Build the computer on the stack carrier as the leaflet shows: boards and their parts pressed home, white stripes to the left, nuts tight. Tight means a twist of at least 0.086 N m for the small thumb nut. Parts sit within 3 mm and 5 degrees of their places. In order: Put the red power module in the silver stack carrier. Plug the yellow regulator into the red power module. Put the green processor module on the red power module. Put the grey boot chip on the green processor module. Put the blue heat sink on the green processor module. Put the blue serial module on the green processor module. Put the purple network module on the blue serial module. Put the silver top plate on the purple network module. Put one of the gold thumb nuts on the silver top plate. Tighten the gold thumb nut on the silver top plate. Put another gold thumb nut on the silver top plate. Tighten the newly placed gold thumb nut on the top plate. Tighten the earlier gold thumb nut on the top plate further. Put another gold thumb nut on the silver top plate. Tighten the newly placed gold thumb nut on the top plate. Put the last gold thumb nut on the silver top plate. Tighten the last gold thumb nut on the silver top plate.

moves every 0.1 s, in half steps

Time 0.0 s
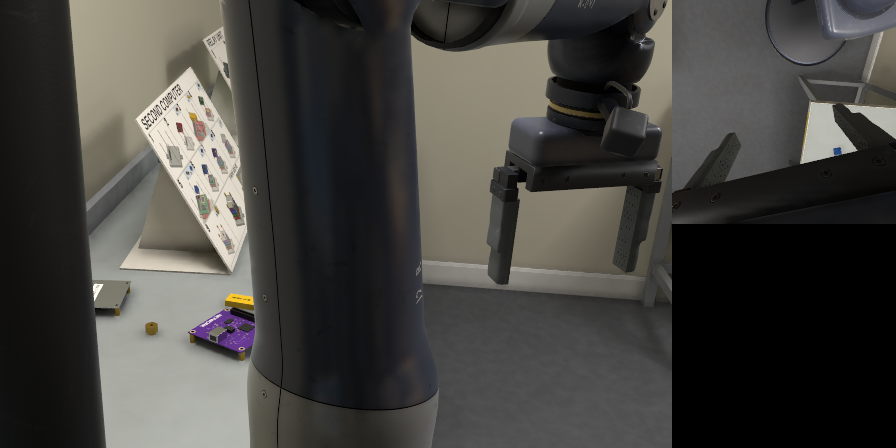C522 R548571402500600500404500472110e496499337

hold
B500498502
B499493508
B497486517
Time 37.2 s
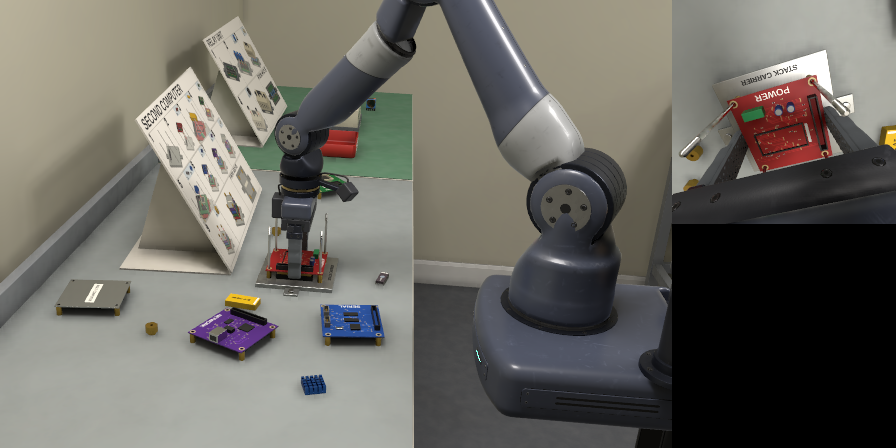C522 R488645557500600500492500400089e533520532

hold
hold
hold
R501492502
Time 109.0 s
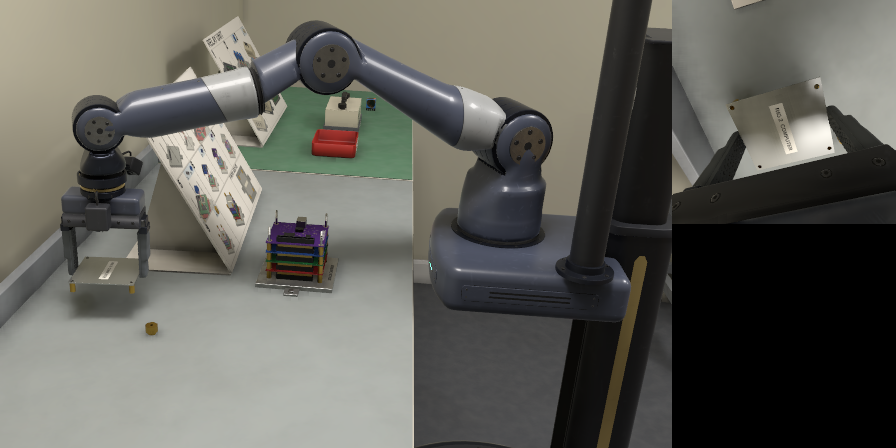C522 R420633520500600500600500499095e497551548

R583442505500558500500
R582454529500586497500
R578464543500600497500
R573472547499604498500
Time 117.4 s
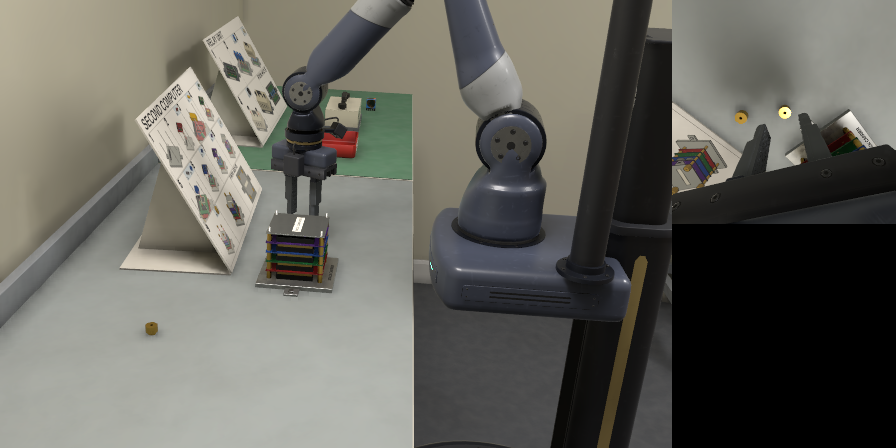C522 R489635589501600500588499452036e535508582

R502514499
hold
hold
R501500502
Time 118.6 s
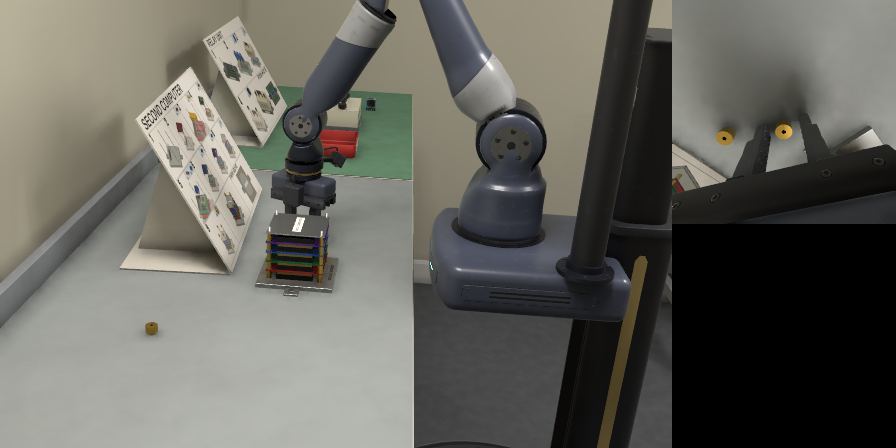C522 R488649588500600500588500452036e524514583

hold
R503498500500500500476
hold
hold
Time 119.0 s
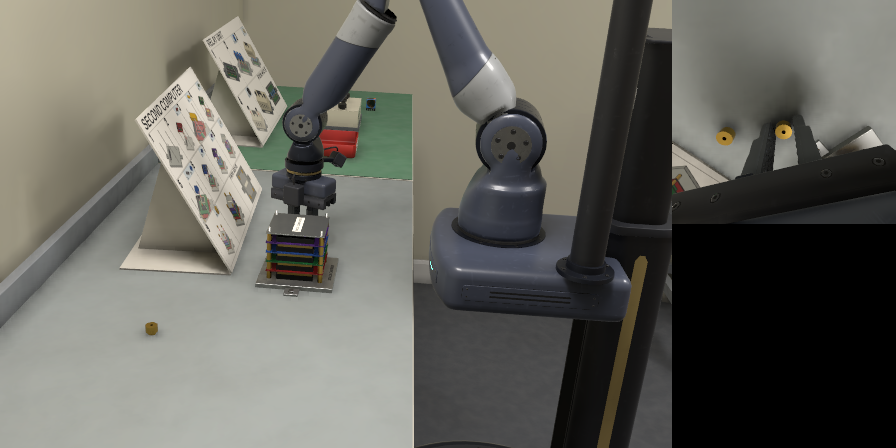C522 R489649588500600500588500452019e525514583

R500500500
hold
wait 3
R500488500
R500472500500498500500
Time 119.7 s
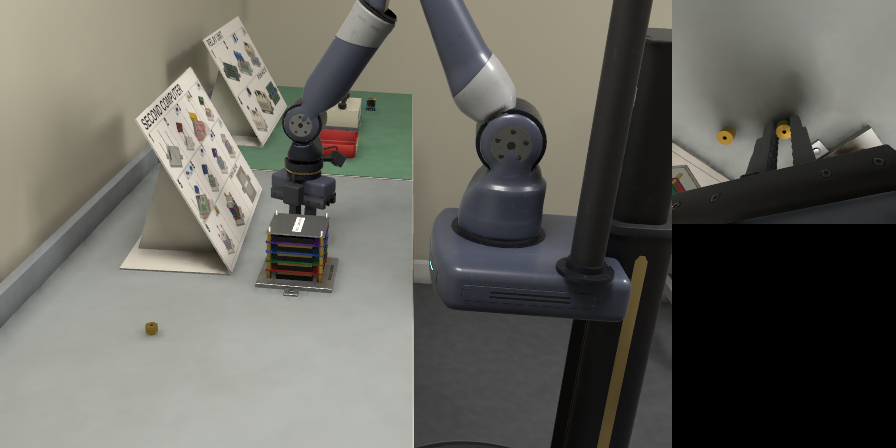C522 R488648588500600500588500452017e525514583

R500448497500490500500
R498428491500476500500
R491422479500448500500
R485426468500420500500
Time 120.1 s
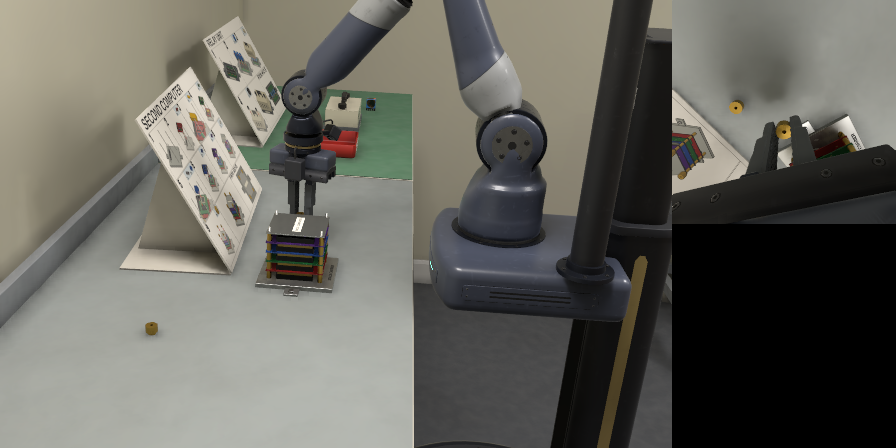C522 R487634586500600500596500472017e536507580

R484438464500408500500
R484448461500404500500
R484458461500404500500
R484468461498404501500
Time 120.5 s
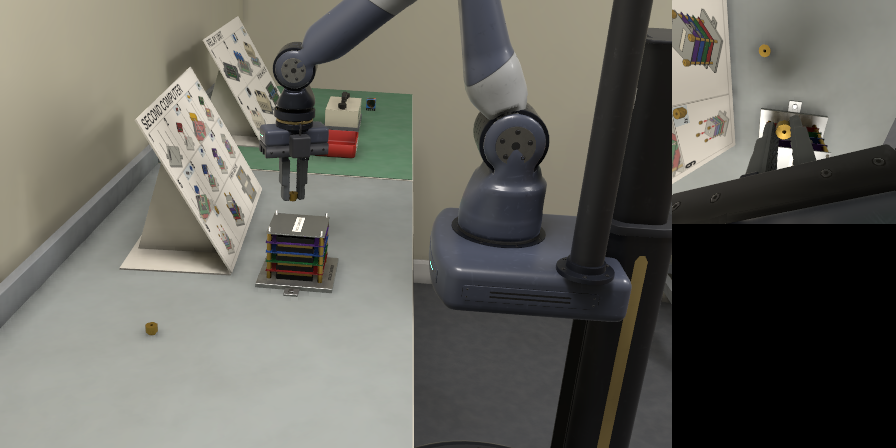C522 R484622577500600501591500542017e543504575

R484480464497408500500
R484486464500408500500
R485492466500412500500
R487498472498426501500
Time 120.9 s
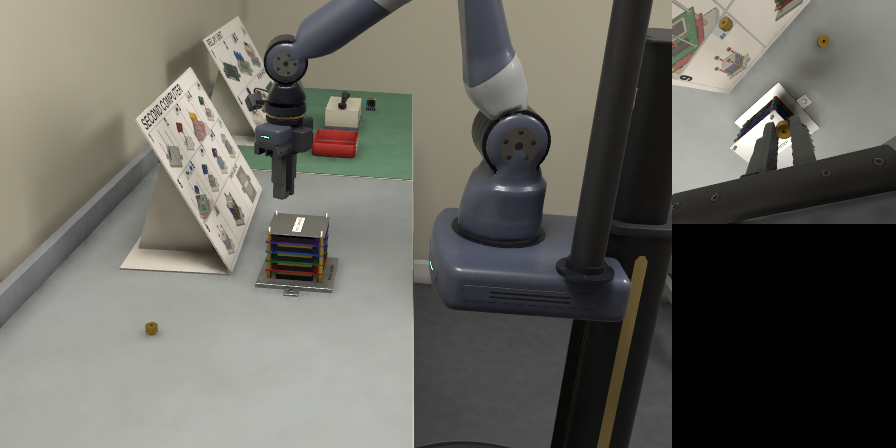C522 R480619569500600500542500591017e543504573

R495510484500456500500
R498520494500482500500
hold
R501504502
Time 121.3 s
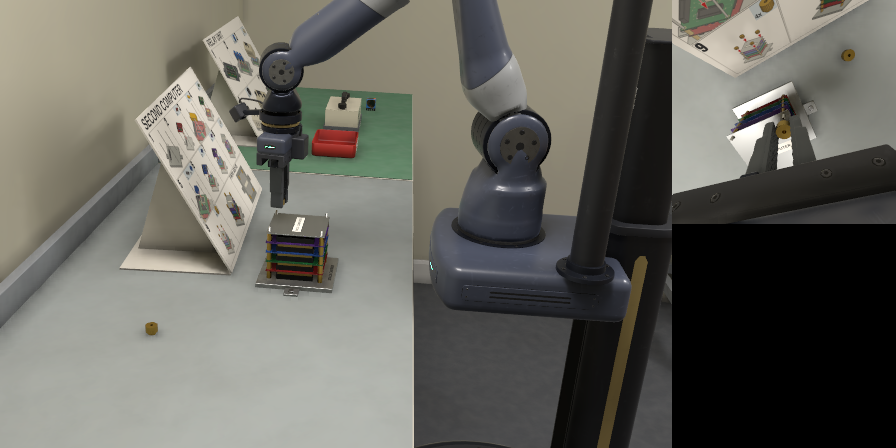C522 R479622567500600500523500597017e540505572

R503500500500500500500
hold
hold
hold
R497502505
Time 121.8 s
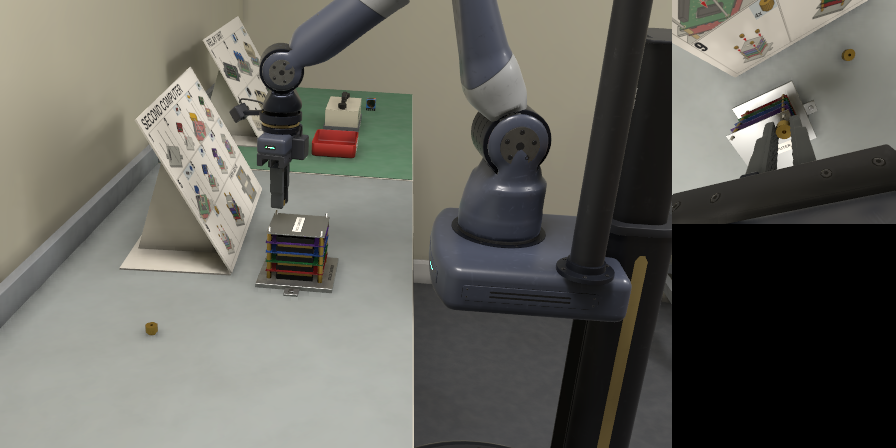C522 R479622567500600500522500597017e540505572

R491504508
R494506505
R498508501
R500508500
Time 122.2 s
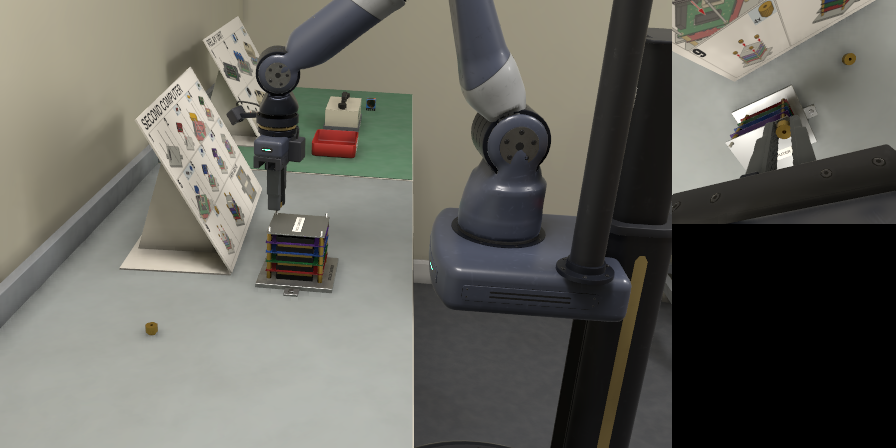C522 R478623568500600500523500597017e538506572

R501506502
R501506502
R501506502
hold
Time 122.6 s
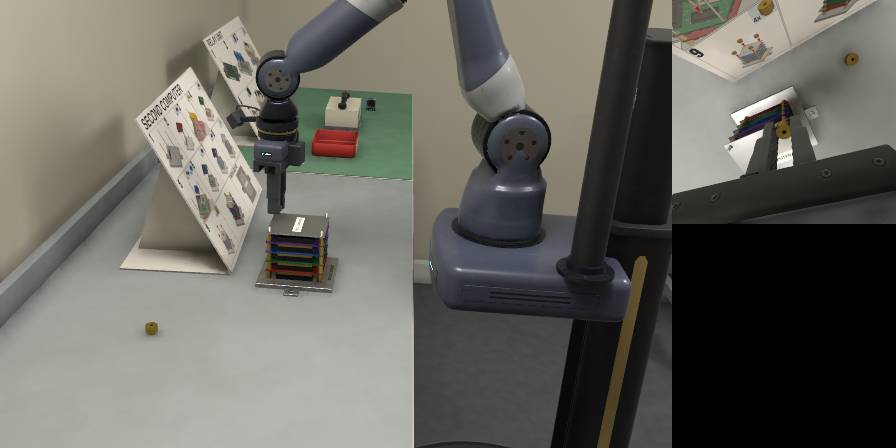C522 R478625567500600500523500597017e537507572

R501500502
hold
hold
R501500502500548500490
R501500502500598500500
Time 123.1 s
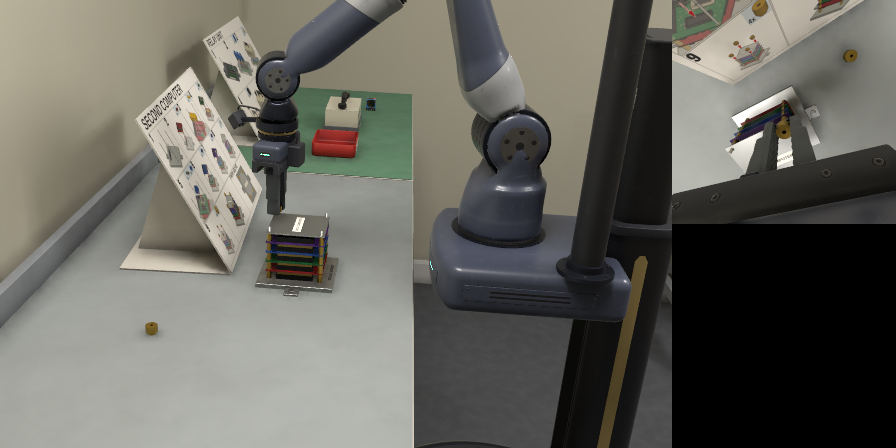C522 R478625567500600500536500593017e537507572

R501500502500614500500
R501500502500614500500
R501500502500614500500
R501500502500618500500
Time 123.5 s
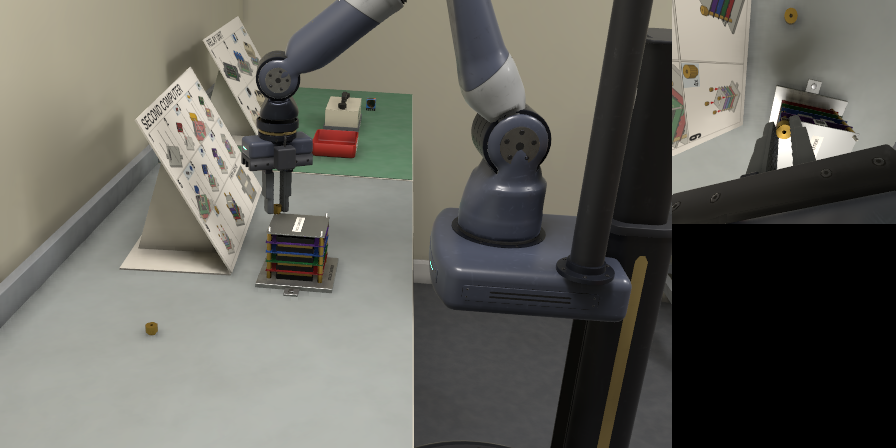C522 R478625568500600500595500532017e537507572

R500500500500616500500
R500500500500618500500
R500500500500618500500
R498500501500616500500
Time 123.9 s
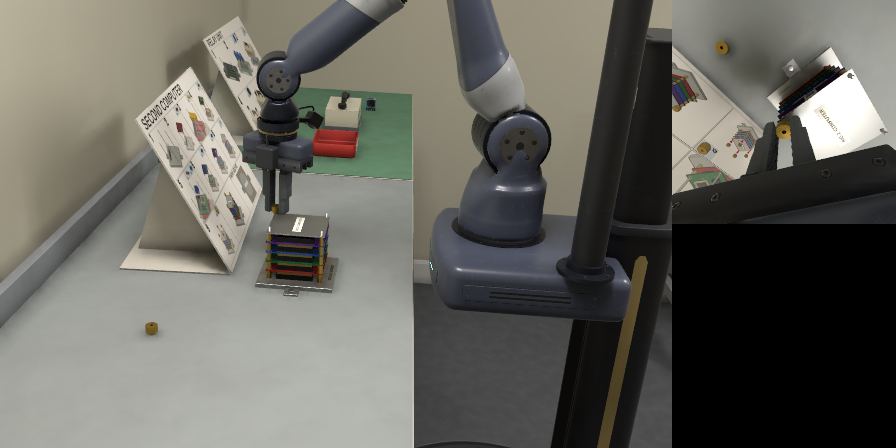C522 R478625568500600500584500446017e537507572

R498500501500614500500
R498500501500616500500
R498498501500618500500
R498498501500616500500
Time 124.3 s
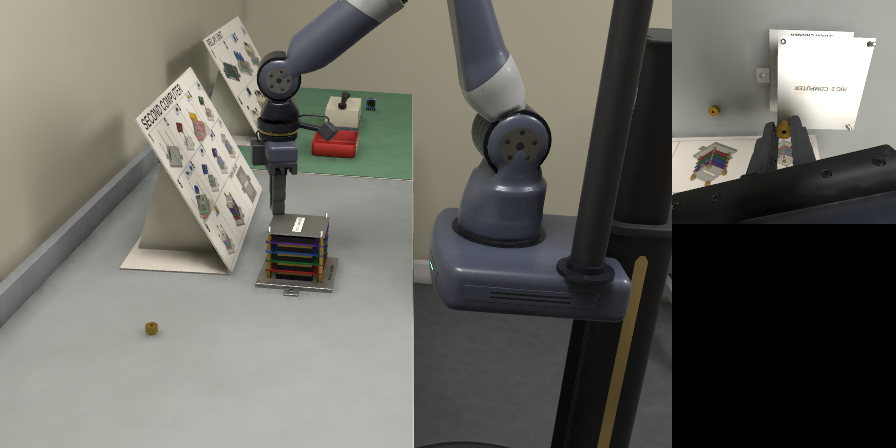C522 R478625567500600500512500401017e537507572

R498498501500614500500
R498498501500618500500
R498498504500618500500
R498498504500616500500
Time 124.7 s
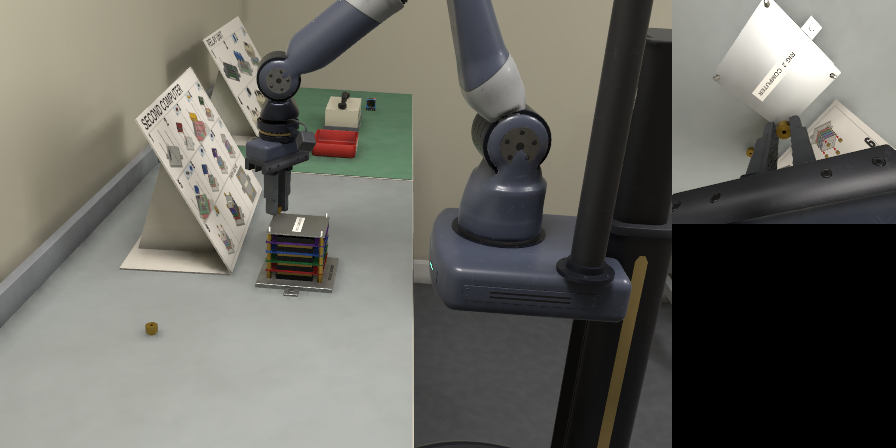C522 R478625567500600500431500427017e537507572

R498498504500616500500
R498498504500616500500
R500498503500618500500
R500498503500618500500
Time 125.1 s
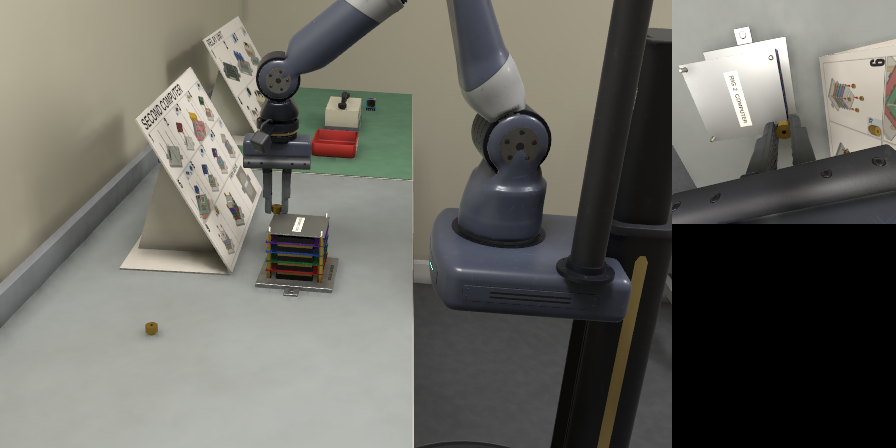C522 R478625567500600500400500507017e537507572

R500498503500616500500
R501498504500616500500
R501498504500614500500
R501498504500608500500
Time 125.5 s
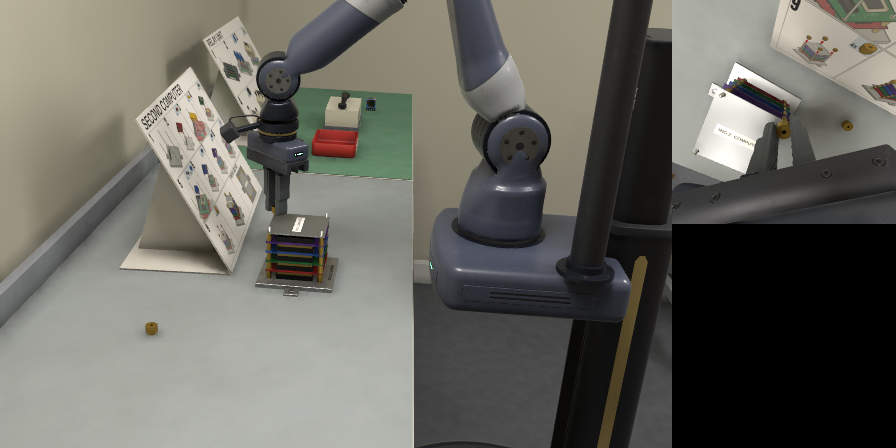C522 R478625567500600500442500581017e537507572

R501498504500568500500
R503498503500522500500
hold
hold
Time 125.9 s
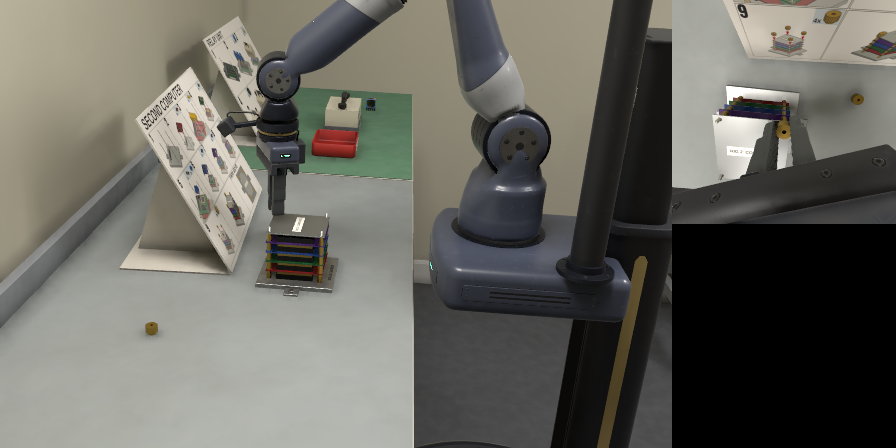C522 R478625567500600500469500595017e537507572

R503498503500492500510
R503498503500486500507
R501498502500484500500
R500500500500476500500
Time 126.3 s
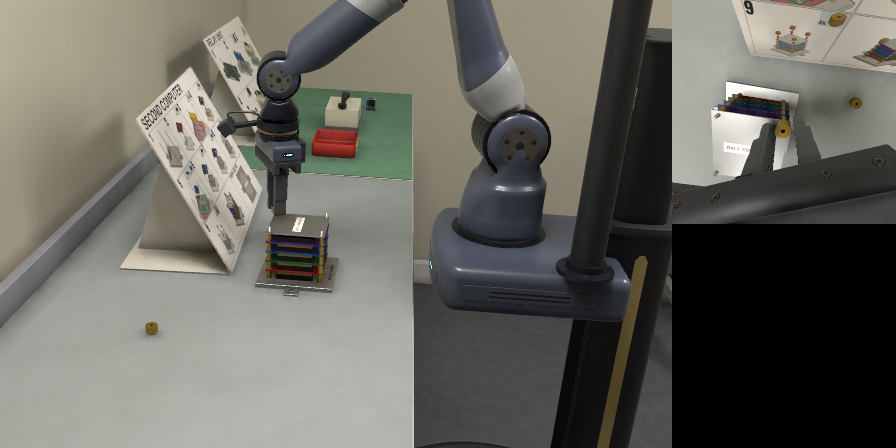C522 R478625568500600500462500592024e537507572

R500500500500442500500
R501500502500406500500
R501498502500390500500
R501498502500386500500
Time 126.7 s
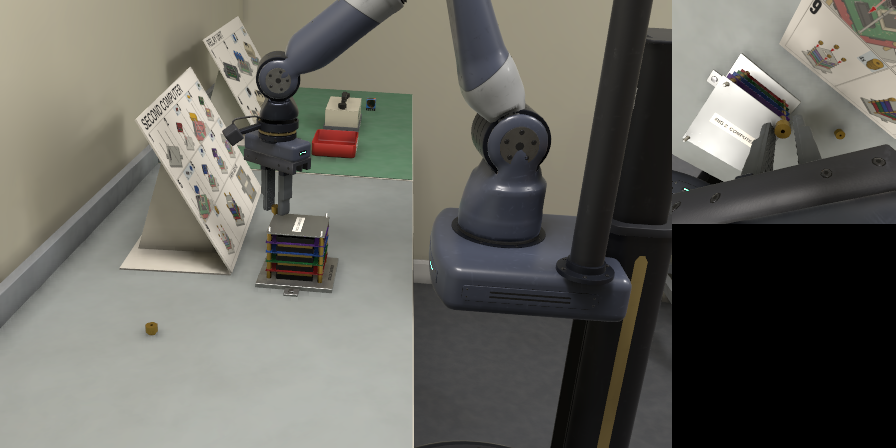C522 R478625568500600500415500553024e537507572

R501498502500386500500
R501500502500384500500
R501500502500386500500
R503500500500388500500
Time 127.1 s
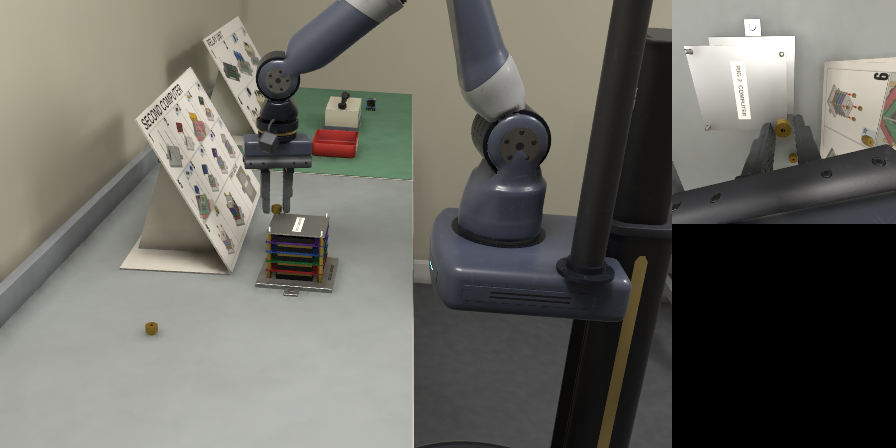C522 R478625568500600500405500470024e537507572

R503498500500386500500
R500498500500386500500
R500500500500386500500
R501500502500388500500
